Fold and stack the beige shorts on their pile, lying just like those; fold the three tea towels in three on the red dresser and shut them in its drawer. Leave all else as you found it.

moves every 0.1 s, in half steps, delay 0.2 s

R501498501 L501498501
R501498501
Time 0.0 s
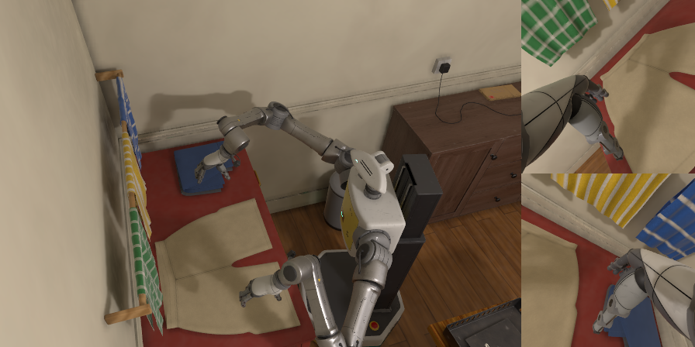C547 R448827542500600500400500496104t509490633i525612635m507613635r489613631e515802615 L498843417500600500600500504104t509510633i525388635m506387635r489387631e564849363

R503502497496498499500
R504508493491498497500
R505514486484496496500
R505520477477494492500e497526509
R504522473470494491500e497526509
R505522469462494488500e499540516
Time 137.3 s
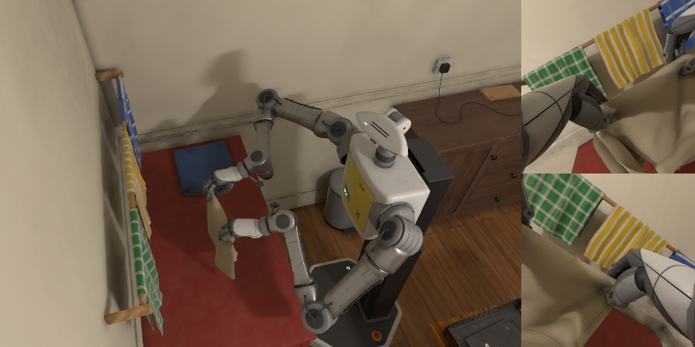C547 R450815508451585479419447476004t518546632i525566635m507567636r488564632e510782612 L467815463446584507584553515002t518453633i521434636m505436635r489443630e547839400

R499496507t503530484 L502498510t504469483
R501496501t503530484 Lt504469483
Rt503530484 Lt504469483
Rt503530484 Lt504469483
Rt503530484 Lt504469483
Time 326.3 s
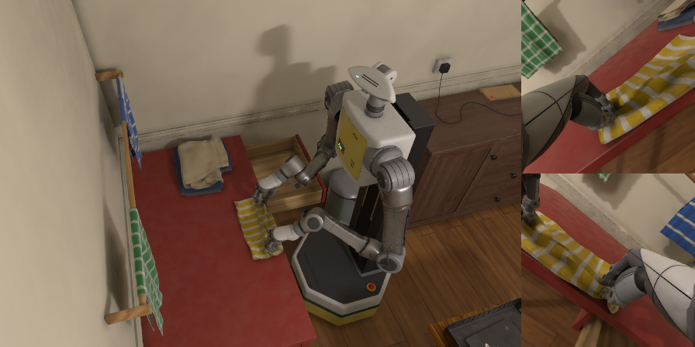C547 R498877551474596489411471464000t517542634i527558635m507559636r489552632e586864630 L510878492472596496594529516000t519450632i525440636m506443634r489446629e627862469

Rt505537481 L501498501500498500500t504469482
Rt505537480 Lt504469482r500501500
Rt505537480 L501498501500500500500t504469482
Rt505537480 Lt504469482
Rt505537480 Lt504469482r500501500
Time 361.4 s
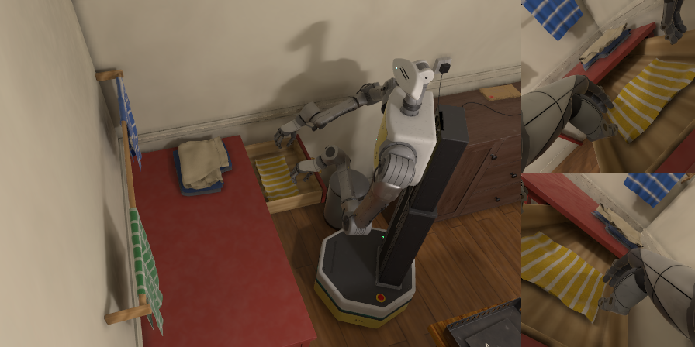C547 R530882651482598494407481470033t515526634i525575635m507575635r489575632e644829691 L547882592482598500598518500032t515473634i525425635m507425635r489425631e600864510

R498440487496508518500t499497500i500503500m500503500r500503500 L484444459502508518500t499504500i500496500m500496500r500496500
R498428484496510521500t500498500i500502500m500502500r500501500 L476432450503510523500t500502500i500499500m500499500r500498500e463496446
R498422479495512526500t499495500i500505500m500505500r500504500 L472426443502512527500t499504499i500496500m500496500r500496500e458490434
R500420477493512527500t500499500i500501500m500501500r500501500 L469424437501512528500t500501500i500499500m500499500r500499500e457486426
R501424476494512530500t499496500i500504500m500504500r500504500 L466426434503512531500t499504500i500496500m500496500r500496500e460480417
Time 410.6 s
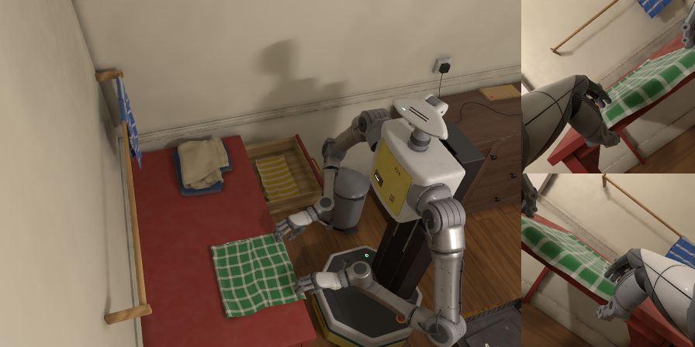C547 R523883505445580475427440468061t512511634i525588635m506588635r489591631e587851611 L541882444440580491579560511063t512488634i525410635m506410635r488410631e652844390

Ri500501500m500501500
hold
R501500501t500499500i500502500m500502500r500502500 Lt500502500i500498500m500498500r500498500
R496502499499500504500i500502500m500502500 L496498502500500503500
R490504496497500506500 L487496502500500506500
R486504495497500506500t500497500i500503500m500503500r500502500e486498495 L482496499499500507500t500502500i500498500m500498500r500497500
R482504496497500506500i500502500m500502500r500502500 L480498495499500507500m500498500
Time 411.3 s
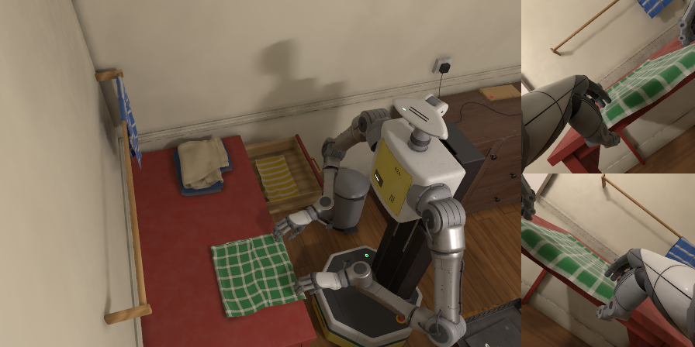C547 R522882505444579475428439468064t512511634i525591636m507591635r489592631e587851611 L540882444440579491578561511065t512490634i525409635m506409635r488408631e652844390

R477500495 L479498493
R477498495 L476498493t500501500
R483498495 L480496495
R487496496 L487494496
R493490499 L496490499
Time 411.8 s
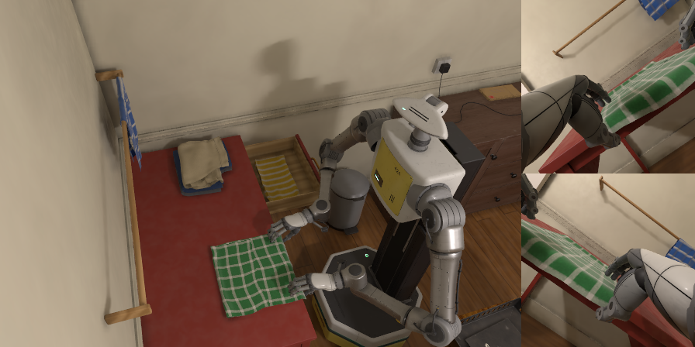C547 R517883503442577474430436469069t512508634i525593636m507593635r489594631e584851609 L534881443436577491576564511069t512491634i525407635m506406635r488406631e648845391

R499484501t500501500r500499500 L500484500i500501500r500501500
R503474503i500499500m500499500 L503478503t500499500m500501500
R506466503t500502500m500498500r500498500 L506474503i500502500m500502500r500502500
R507468504t500503500m500499500r500496500 L507474501t500497500i500502500m500501500r500504500e497492489
R507474504t501512500i500494500m500497500r500495500 L508478500t501489500i500506500m500503500r500506500
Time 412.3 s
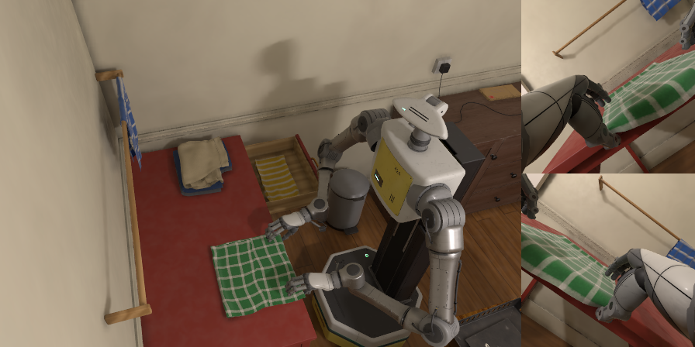C547 R515880502442577474430436469069t512508634i525593636m507593635r489593631e582851608 L532878442436577491576564511069t512492634i525407635m506407635r488406631e647844390

R509482503t500502500i500497500r500498500 L509486503t500498500i500503500m500503500r500502500
R509490503t500503500i500495500m500495500r500497500 L509492503t501497500i500504500m500505500r500503500
R507496504t500501500i500496500m500495500r500497500e496496504 L507496501t500499500i500503500m500505500r500503500
R506500503t500508500m500498500r500495500 L506500500t500491500i500505500m500501500r500505500
R504502504t502521497i499490499m500496499r500496500 L506504500t500500499i500501500m500501500r500501500
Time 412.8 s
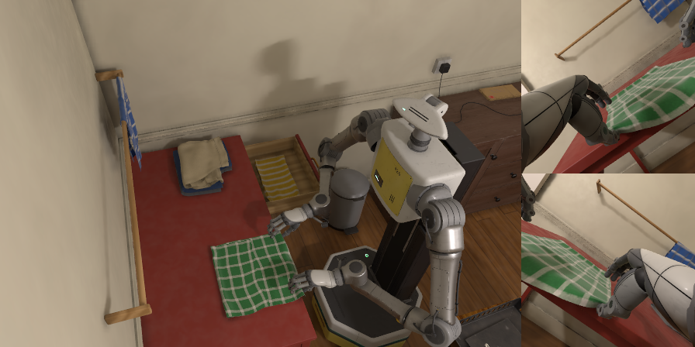C547 R517874503442577474430436469059t513514634i525589636m507590635r489589631e583850610 L534874443436577491576564511059t513486634i525412635m506411635r488411631e647843389

R504504504t500500499i500498500m500497500r500498500 L507504501t500499500i500503500m500504500r500503500
R506504503t500498500i500496500m500495500r500496500 L507502501t500498500i500504500m500505500r500505500
R506502503t499495501i500498500m500496500r500495500 L507502501i500505500m500505500
R506502503t500502501i500496500m500495500r500495500 L506502500t501496500i500505500m500505500r500505500
R506502503i500495500m500495500r500495500 L506502500t501496500i500505500m500505500r500505500
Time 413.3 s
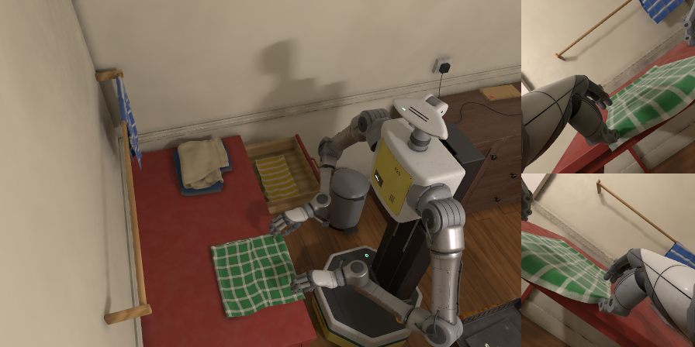C547 R518875504442577474430436469044t514522633i525582635m506584635r489584631e583850611 L535875443436576491576564511050t513482634i525417635m506416635r488416631e649843389

R507504504t501504500i500496500m500496500r500495500 L506502500t501496500i500505500m500505500r500505500
Rt501504500i500495500m500495500r500495500 L507502501t501496500i500505500m500505500r500505500
R504502504t501504500i500496500m500496500r500496500 L507502501t501496500i500504500m500505500r500504500
R504502504t501504500i500496500m500496500r500496500 L506504500t501496500i500505500m500505500r500505500
R507504504t501504500i500496500m500496500r500496500 L506504500t501496500i500504500m500505500r500504500
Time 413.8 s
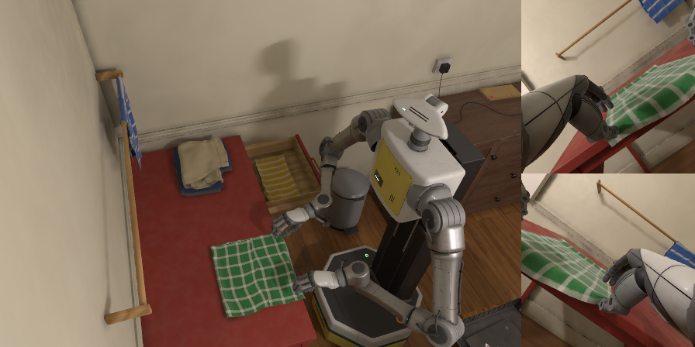C547 R519876504442577474430436469034t514526634i525575635m506577635r489575631e584850611 L537876443436576491576564511036t514476634i525425635m506424635r488424631e650843389

R507504504t501504500i500495500m500496500r500495500 L507502501t501496500i500505500m500505500r500505500
R506502503t501504500i500496500m500496500r500496500 L507502501t501496500i500504500m500505500r500504500
R506502503t501504500i500495500m500496500r500495500 L506502500t501496500i500505500m500505500r500505500
R506502503t501504500i500496500m500496500r500496500 L506504500t501496500i500504500m500505500r500504500
R504502504t501504500i500495500m500496500r500495500 L506504500t501496500i500505500m500505500r500504500
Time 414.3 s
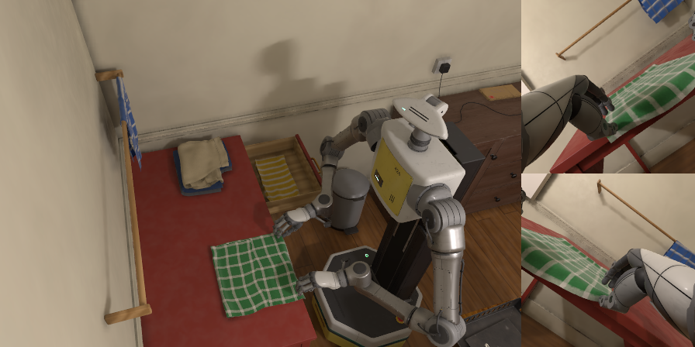C547 R520877505442577474430436469022t515531634i525568635m506570635r489569631e585850612 L538877443436576491576564511022t515470634i525432635m506431635r489431631e651843389

R504502504t501504500i500496500m500495500r500496500 L507502501t501496500i500504500m500504500r500504500
R506502503t501504500m500495500 L507500501t501496500
Rt500502500m500499500r500498500 Lt501496500
R501500501t501511497i499493498m500498499r500495500 Lt501496500
Rt500500501i500499500m500499500r500498500 L500500500t500494499i499505499m500503499r500504500
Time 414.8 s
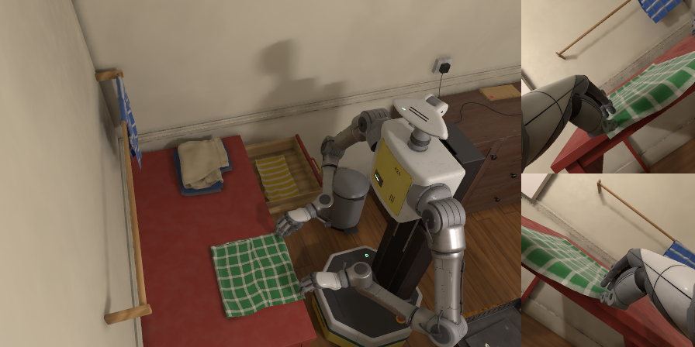C547 R521878506442577474430436469009t516537634i525562635m506563635r489562631e586850613 L539878443436577491576564511010t516464634i525438636m506438636r489438631e653843389

R501500501t500502500i500496500m500496500r500496500 Lt500500501i500502500m500502500r500501500
Rt500501501i501497501r500495500 L503498500t500498500i500504500m500505500r500504500
Rt501504500i500496500m500496500 Lt500497500i501504500m500504500r500504500
Ri500495499m500496500r500494500 Lt501495500i500504500m500504500
Rt501505500i500494499m500495500 L501500501
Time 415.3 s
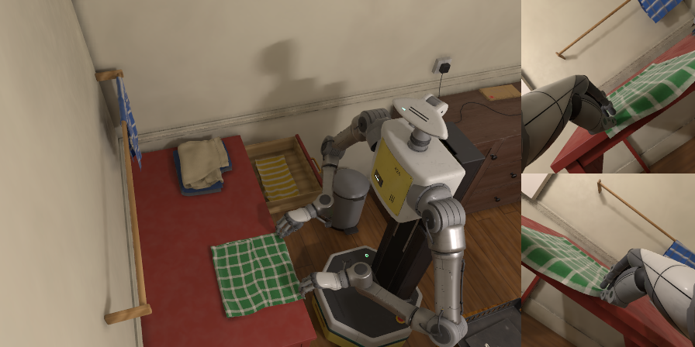C547 R521878506442577474430436469001t517541634i525557636m506560635r489557632e586850613 L539878442436576491576564511003t517460634i525441635m506441635r489440631e653843389

Rt501506500m500494500 Lt500497500r500501500
Rt500503499m500494499 Lt501485494i498509496m500505497
Rt502512496i498495498m500496498 Lt503471486i496517492m500509495
Rt503525490i496489495m499493496 Lt504468484i496519491m499510495
Rt505539481i494482491m499489493 Lt502478490i496514494m499506497
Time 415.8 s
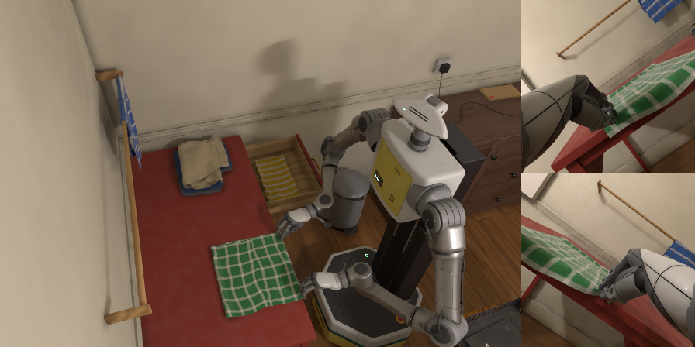C547 R521878506442577474430436469000t517542636i526553635m507555637r489551632e586850613 L540878442436576491576564511000t518455634i525445636m506445635r489444631e653843389

Rt506541478i494479489m499487493 Lt502488495i498509496m499502499
Rt505539479 Lt500498498i500506498m500498501
Rt505537479 Lt500502499i501503499m500498501
Rt505537479 Lt500502499
Rt505537479 Lt500501500
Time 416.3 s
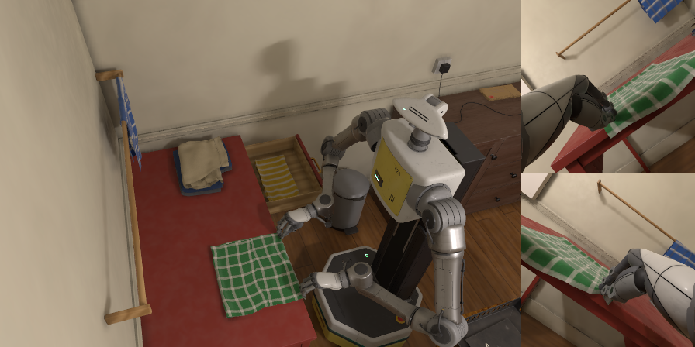C547 R521878506442577474430436469000t518548634i526554636m508556636r489551632e586850613 L540878442436576491576564511000t518452633i526444636m506448634r489445631e653843389

Rt505537479 Lm501499501
Rt505537479 Lt500499500
Rt505537479
Rt505537479i493478489
R504498498t503528485i495484492m497491494r500502500 Lt500501500i499500500m500498500r500499500
R506496497t501514495i497492497m498495497r500503500 L503496503t500502500i500498500m500496500r500497500
R507496498t499497500i500503499m499502499r500507500 L506494503t499507501i500491501m500491501r500493500
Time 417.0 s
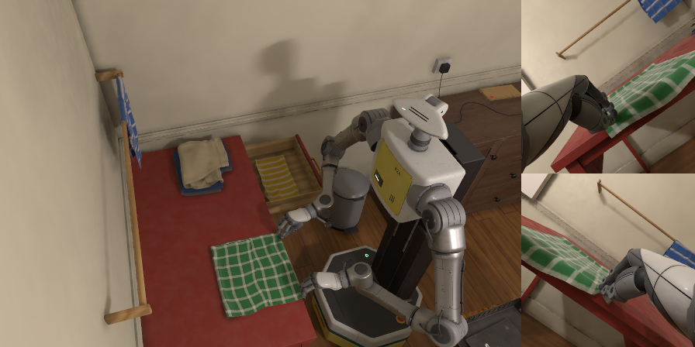C547 R521878506442577474430436469000t518548634i526554636m508556636r489551632e586850613 L540878442436576491576564511000t518456633i526445636m507447635r489445631e653843389

R508496500i501500499m500500499r500504500 L507496504t499503501i500495500m500495501r500496500
R508498500500500503500t499494500i500504499m500504499r500505500 L506500506499500501500t499505501i500494500m500494500r500495500
R507502498499500504500t500497500i500501500m500501500r500501500 L506502506499500504500t500502501i499498500m500498500
R506506500499500504500t499496500i500504500m500504500r500504500 L506506506t499505500i500495500m500495500r500495500
R504508498499500504500t500498500i500502500 L503508506499500504500t500501500i499499500m500498500r500498500
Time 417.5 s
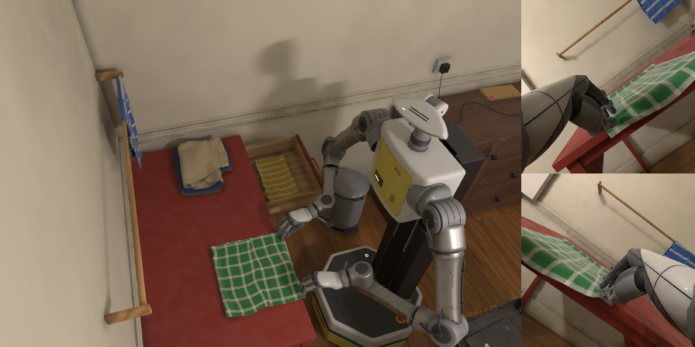C547 R523878506441576474430436469000t517544634i525557635m507557635r489557632e587850612 L540878443436576491575565510006t517461634i526438636m507439635r489439631e653843389

R503508497496500504500t499495500i500505500m500505500r500506500 L502508504500500506500t499503500i500497500m500496500r500496500
R500508497496500504500t500499500i500502500m500502500r500502500 L499508501500500506500t500501500i500499500m500499500r500499500
R499508499499500504500t499496500i500504500m500504500r500504500 L497508500499500504500t499504500i500496500m500496500r500496500
R497508497499500504500t500499500i500502500m500502500r500501500 L496508502499500504500t500501500i500499500m500499500r500499500
R497506497499500504500t499495500i500505500m500505500r500505500 L496506502500500506500t499503500i500496500m500496500r500496500
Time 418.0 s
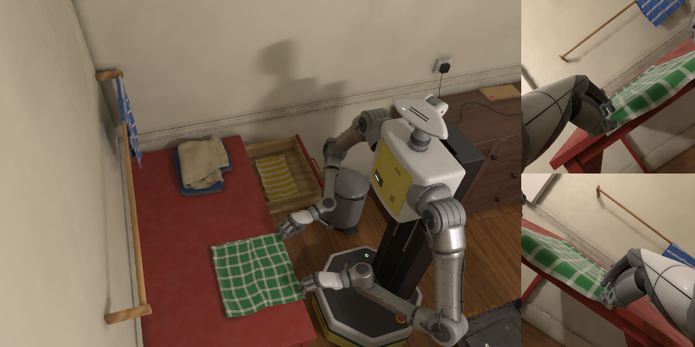C547 R523880505438573472433432471008t517539634i525562635m507562635r489563632e589851611 L541880444433573490573568510015t516465634i525434636m507434635r488434631e654845391

R499504499499500504500t500498500i500502500m500501500r500501500 L497504503t500501500i500499500m500499500r500499500e491500497
R499502499499500504500t499496500i500504500m500504500r500504500 L499502501499500504500t499504500i500496500m500496500r500496500
R500502500499500504500t499494500i500506500m500506500r500506500 L500500500499500504500t499507500i500494500m500493500r500494500
Rt498491500i500509500m500510500r500510500 Lt498509500i500491500m500490500r500490500
R501498501499500501500t498489500i500511501m500511501r500511500 Lt498511500i500489500m500489500r500489500
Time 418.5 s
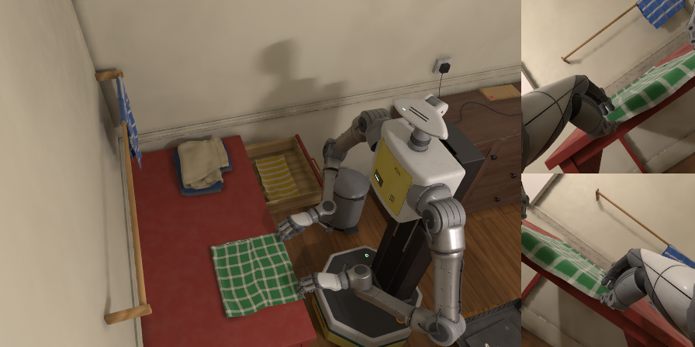C547 R522882504435571471436429471015t516535634i525566635m507566635r489567632e588852610 L539882444430570490570571510021t515468634i525431636m507431635r488430631e652845392

Rt498489500i500511501m500511501r500511500 Lt498511500i500489500m500489500r500489500
Rt498489500i500511500m500511500r500511500 Lt498511500i500489500m500489500r500489500
Rt498489500i500511500m500511500r500511500 Lt498511500i500489500m500489500r500489500
Rt498489500i500511500m500511500r500511500 Lt499509500i500491500m500492500r500492500
Rt499491500i500508500m500508500r500508500 Lr500495500
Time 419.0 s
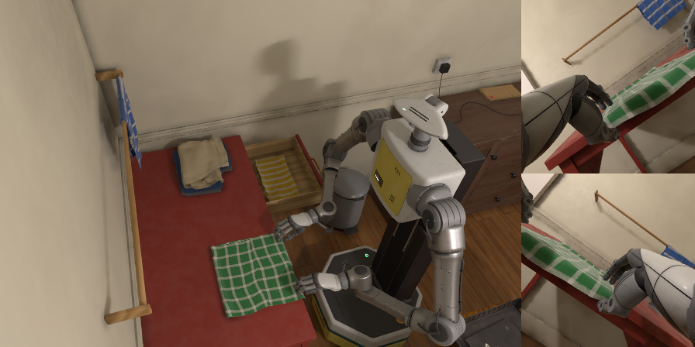C547 R522882504434569471436428472046t514520634i525582636m507582636r489583632e588852610 L539882444429570490569572510053t513483634i525415636m507414635r488414631e652845392

hold
hold
R503500500499500504500t500500499 L501500501500500506500t500499500i500499500
R504500501496500510500t500501500i500499500m500498500r500499500 L504500501499500513500t500493500i500502500m500502500r500502500
R506502506493500516500t500503500r500498500 L506502500498500517500t500500499i500500499m500501500r500501500
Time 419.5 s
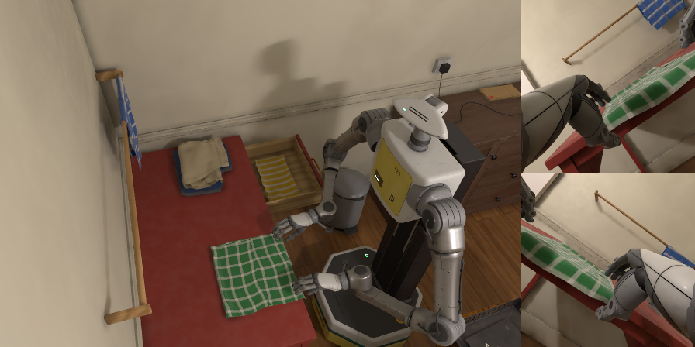C547 R522882504434569471436428472069t512508634i525593636m507594635r489594632e588852610 L539882444429570490569572510070t512492634i525406636m507407635r488406631e652845392

R506504506491500521500t500511500i499493500m500495500r500497500e489496500 L508504500496500521500t500498500i500503500m500503500r500503500
R507506504489500523500t500502500i500498500m500498500 L508504500496500524500t500497500
R507504504489500523500t500504500i500498500m500497500r500498500 L507504501498502526500t501489499i500505500m500504499r500503500
R506504503492498517500t500497500m499500500 L506504503498502520500t500499500i500502500m500501500
R501502501495498511500m499500500 L504502501497500514500r500501500
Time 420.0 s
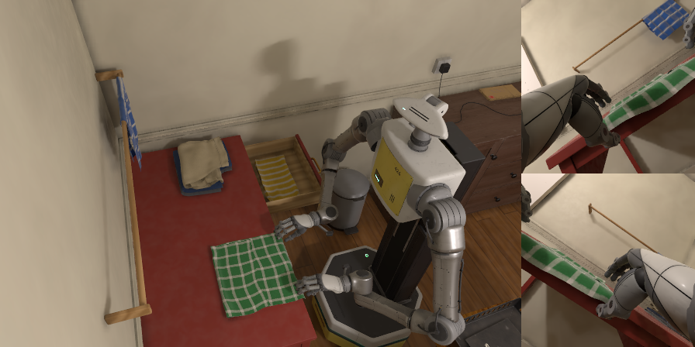C547 R523882505424556467448417477058t513515634i525589636m507590635r489591632e587852610 L540882444418556488556583508064t512489634i525408636m507409635r488408631e652846393

R493500499497500506500m500501500 L493500499
R482498496 L483500495
R477498495 L479496493
R482496496 L480496495
R491488497 L489490497
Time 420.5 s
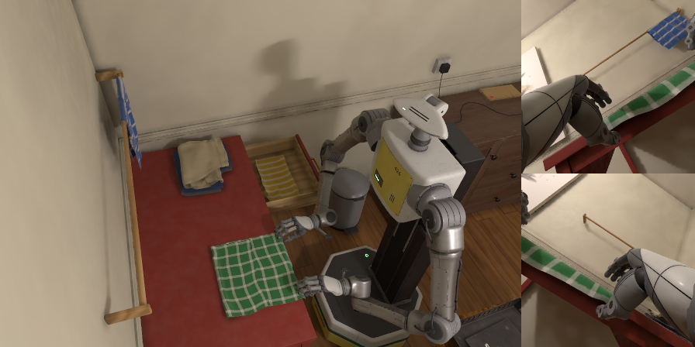C547 R521882504419547464457412481061t512512634i525589636m506590635r489590632e585852608 L539882444412547487546588506061t512487634i525410636m507410635r488410631e649847394

R499482499 L499482499
R503478500 L504478501
R501478501 L503476503
R501476501 L501476501
R504478501t500501500i500499500m500498500r500498500 L503478500t500499500i500501500m500502500r500502500
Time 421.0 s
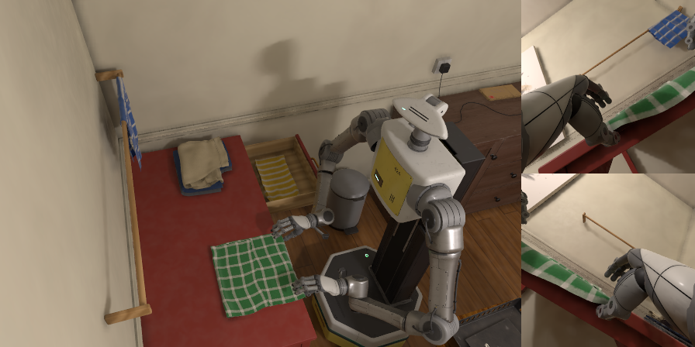C547 R518879503420547464456412481061t512512634i525589636m507590635r489590632e584852608 L536879443413547488547588506061t512487634i525410636m507410635r488410631e648847393

R506484503t500503500m500499500r500495500 L506484500t500497500i500502500m500501500r500505500
R507490504t501512499i499494499m500496499r500494500 L507490501t501488499i499507500m500503500r500505500
Rt500501500i500500499m500499500r500499500 L506494503t500499500i500502500m500502500r500501500
Rt500509499i500494500m500496500r500498500
Rt499495500i500502500m500500501r500502500 Lt499505500r500498500
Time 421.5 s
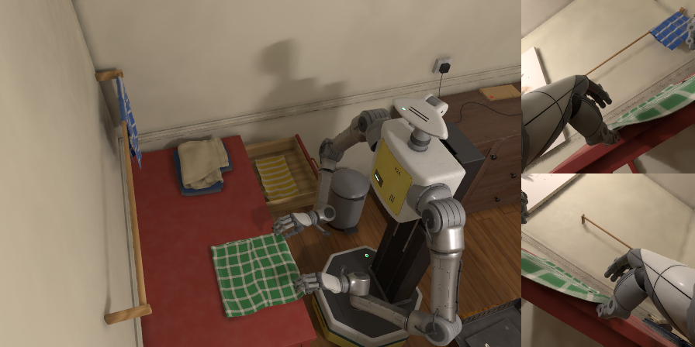C547 R519875504420548464456412481056t513516634i525588636m506588635r489586632e584851610 L537875443413547487547588506056t513484634i525413636m507412635r488414631e650846392

hold
Rm500501500
hold
hold
R503502503t500501500i500499500m500499500r500499500 L503502500t500499500i500501500m500501500r500501500
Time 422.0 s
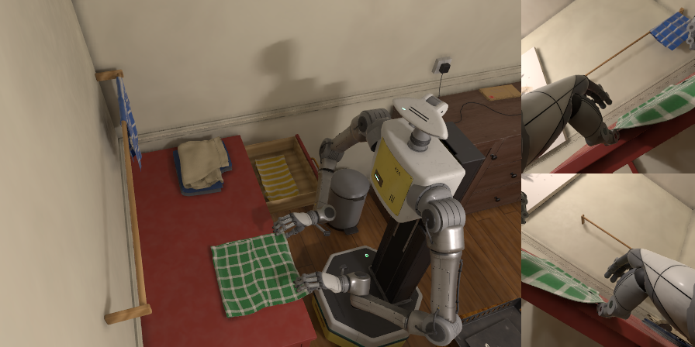C547 R519875504420547464457412481056t513515634i524587635m506587636r489587632e584851610 L537875443413547487547588506056t513485634i525413636m507413635r488413631e650846392

R503506503t501505500i500496500m500495500r500496500 L504506498t501496500i500504500m500504500r500504500
R503506503i500495500r500495500 L504506498t501495500i500505500m500505500r500505500
R503504503t501505500i500495500m500495500r500495500 L504504501t501495500i500505500m500505500r500505500
R504504504t501504500i500495500m500495500r500495500 L504504501t501496500i500505500m500505500r500505500
R504504504i500496500m500495500r500494500 L504504501t501496500i500505500m500505500r500505500
R504504501t500503500i500496500m500495500 L504504498i500505500m500505500r500505500
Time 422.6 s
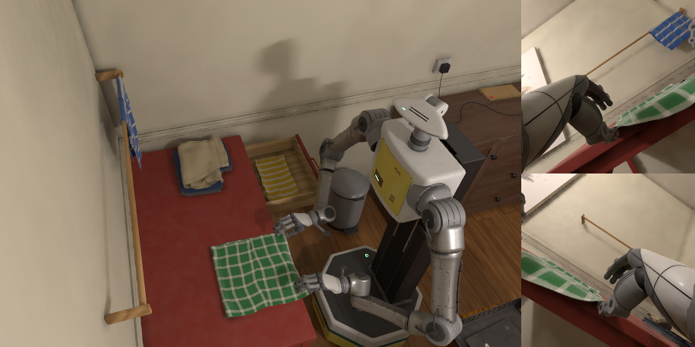C547 R520876504420547464457412481047t513519634i524583635m506582635r489583632e585851610 L537876443413547487546588506047t513481634i525418636m507418635r488417631e650846392

R504504501t501503500i500496500m500495500r500495500 L504504498t501497500i500505500m500505500r500505500
R503504503t501504500i500496500m500496500 L504504501t501497500r500504500
R503504503i500496500m500496500r500496500 L504502501t501496500i500504500m500504500r500504500
R503504503t501503500i500496500m500497500r500496500 L504502501i500504500m500503500r500504500
R504502501t501503500i500496500m500496500r500495500 L504504498t501496500i500504500m500504500r500504500
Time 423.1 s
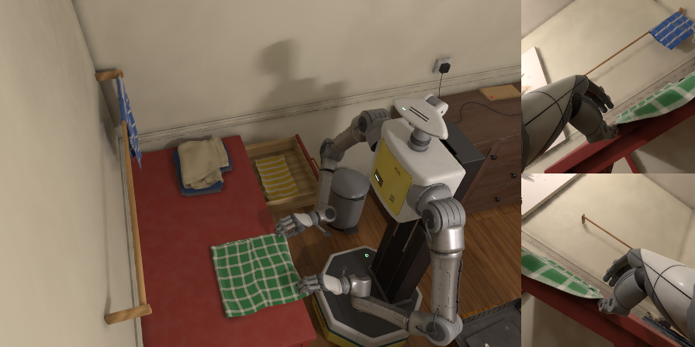C547 R520878505420547464457412481035t514524634i524576635m506574635r489575632e585851610 L538877443413547488546588506035t514476634i525425636m507425635r488425631e650846392

R504502501t501504500i500496500m500496500 L506504500t501496500i500504500m500504500r500504500
R504504501i500496500m500495500r500496500 L504504501i500504500m500505500r500504500
R503504503t501504500i500496500r500497500 L504504501t501496500i500504500m500504500r500504500
R503504503t501505500i500496500m500496500r500496500 L503504500i500504500m500504500r500504500
R504504504t501504500i500496500m500497500r500496500 L504502498t501496501i500504500m500504500r500504500
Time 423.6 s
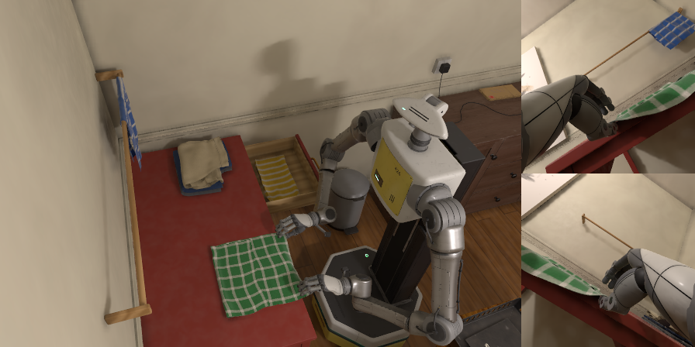C547 R521879505420547464457412481024t515529634i524570635m506568635r489569632e585851610 L539879443413547487547588506023t515471634i525431636m507431635r489431631e651846392

R506504503t501504500i500496500m500496500r500496500 L504502501t501495501i500504500m500504500r500504500
R503504503t500503501i500496501m500496500r500496500 L504504501t501496500i500504500m500504500r500504500
R501502501t500503500i500496500 L504504501t501494500
R501500501t501504500 Lt501492498i499505498m500502499r500504500
Ri500497499m500498499r500498500 Lt500499500i500501500m500501500r500501500
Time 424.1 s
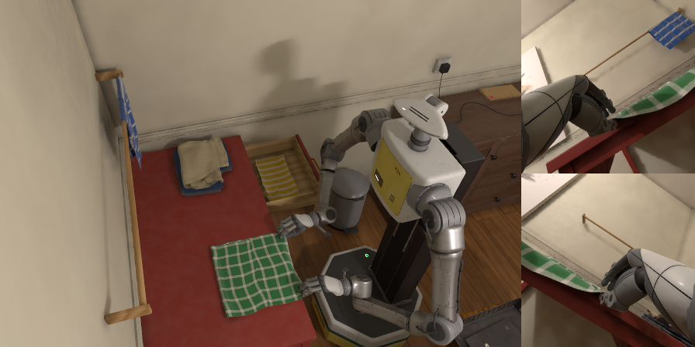C547 R522880506420547464457412481012t516535634i524564635m506562636r489563632e586851610 L540880442413547487546588506011t516465635i525437636m507437635r489437631e651846393

Rt501510497i500494498m500497498r500495500 Lt500498500i500501500m500502500r500501500
Rt500501500i500497500m500497500r500496500 Lt500498501i501503501m500504501r500504500
R501500501t500502501i500497501m500496501r500494500 Lt501496500i500505500m500505500r500505500
Ri500498501r500494500 L503500500t501495500i500506500m500505500r500506500
Rt500503501i500495500m500495500 Lt501494500i500507499m500507499r500506500
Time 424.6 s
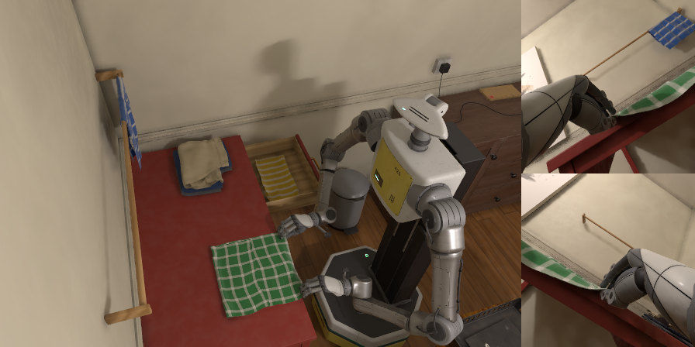C547 R522880506420547464457412481001t517542633i525558635m506559634r489558632e586851610 L540880442413547487546588506003t517460634i525441636m507441636r489440632e651846393

R503498500t501506500i500494499m500494500 Lt501493499m500507499
Rt501507499i500493498 Lt502482494i497511496m499507497
Ri499495498m500497498 Lt504466485i494519492m499512493
Rt503523492i497487495m499492496 Lt506455476i492525488m498516491
Rt505537483i494480491m499488493 Lt506455477
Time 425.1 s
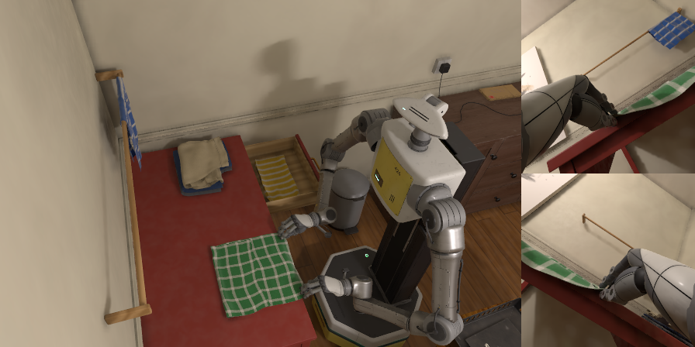C547 R522881506420547464457412481000t517540636i526556636m507555637r489552632e586851610 L540880442413547487546588506000t517460636i526445636m507444637r489448632e651846393

Rt506544477i493475488m499485492 Lt506455477
Rt506542477 Lt506455477
Rt505540478 Lt506455477
Rt505539478 Lt506455477
Rt505539479 Lt506455477
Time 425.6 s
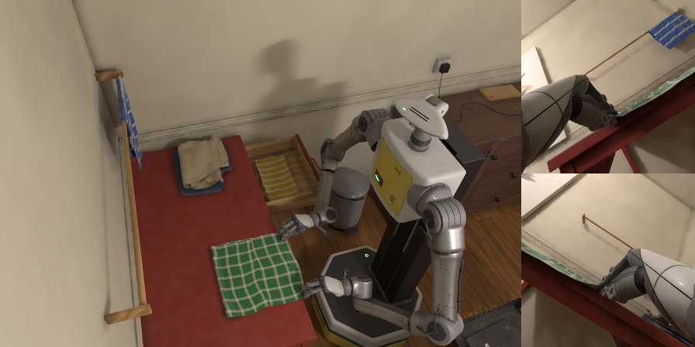C547 R522880506420547464457412481000t518545635i527557636m504554636r489552632e586851610 L540881442413547487546588506000t517460636i526446636m510444637r489449632e651846393

Rt505539479 Lt506455477
Rt505538479 Lt506455477
Rt505538479 Lt506455477
Rt505538479 Lt506455477
Rt505538479 Lt506455477
Rt505538479 Lt506455477
Rt505538479 Lt506455477
Rt505538479 Lt506455477
Rt505538479 Lt506455477
Rt505538479 Lt506455477
Rt505538479 Lt506455477
Rt505538479 Lt506455477
Rt505538479 Lt506455477
Rt505538479 Lt506455477
Rt505538479 Lt506455477
Rt505538479 Lt506455477
Rt505538479 Lt506455477
Rt505538479 Lt506455477
Rt505538479 Lt506455477
R500500503t505538479 L499496501t506455477
R500494503501500499500t505538479 L499492501500500497500t506455477
R499488501503500494500t505538479 L500488500500500494500t506455477
R497482500504500493500t505538479 L499480499503500491500t506455477
R496472499504500490500t505538479 L496472499503500489500t506455477
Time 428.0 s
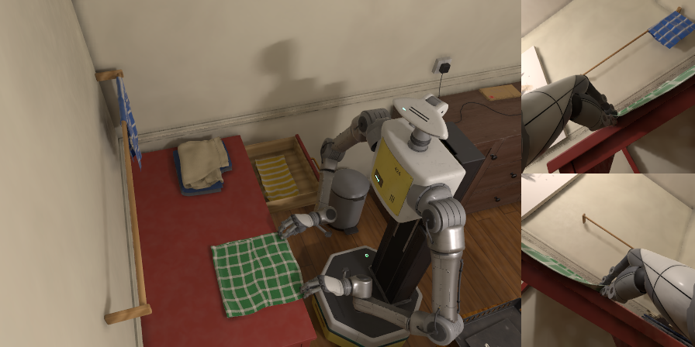C547 R522880506420548464456412481000t518546634i527557637m504553636r489551632e586851610 L540880442413548487548588506000t517460636i526446636m510444637r489449632e651846392

R493464499505500486500t505538479 L493464499501500484500t506455477
R489460497508500483500t505538479 L489460497501500482500t506455477e501490487
R486458497510500481500t505538479e494496503 L486458497504500479500t506455477e495490487
R482458496509502479500t505537479e487498496 L480458495504498479500t506455477e490494490
R476460493509502479500t505537479 L476460493502498477500t506454476
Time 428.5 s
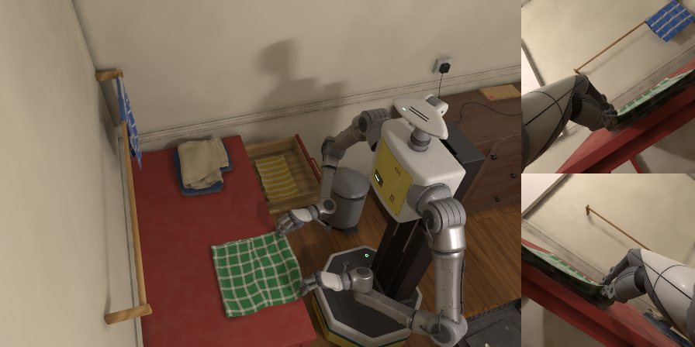C547 R519872505427560467445420475000t518547634i527557637m504553636r489551632e587850612 L538872442421560489560580508000t517460636i526447636m510444637r489449632e653844390

R470462491508502480500t505537479 L470462491502498477500t506454476
R464464491508502480500t505537479 L464464491502498477500t506454476
R463466489509502479500t505537479 L462466491502498477500t506454476
R463470489509502479500t505537479 L462468491502498477500t506454476e436482480
R462472488509502479500t505537479 L463472489504498476500t506454476e432476479
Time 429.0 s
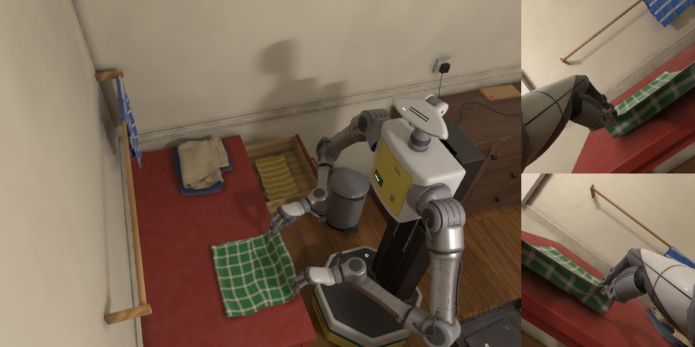C547 R511863503441576474430435470000t518547634i527557637m504553636r489551632e580849610 L530863439436576490575565511000t517460636i526447635m510444637r489449632e646842387

R462474488509502479500t505537479 L462474491504498476500t506454476e430474480
R462474488509500479500t505537479 L462476491504498476500t506454476e429472485
R460476490511500477500t505537479 L460476490502498477500t506454476e429468485
R457476490511502477500t505537479 L457476490502498477500t506454476
R456480488509502479500t505536479 L456478488504498476500t506454476
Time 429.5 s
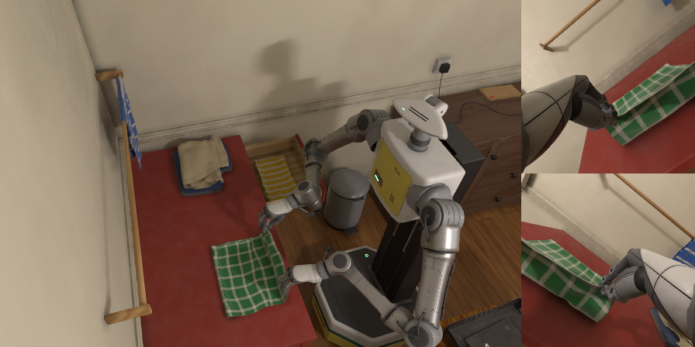C547 R501857500458589482418454466000t518547634i527557637m504553636r489551632e564845603 L520857437455589493588546514000t517460636i526447635m510444637r489449632e629836382

R456482488509502479500t505536479e436466469 L456480488504500476500t506454476
R456484488508502477500t505536479e437462470 L456484488504500476500t506454476
R457490490509502479500t505536480 L457490487504498476500t506454476
R459494488508500480500t505536480 L459494488504498479500t506454476
R460500490507500481500t505536480 L460500490502498480500t506454476
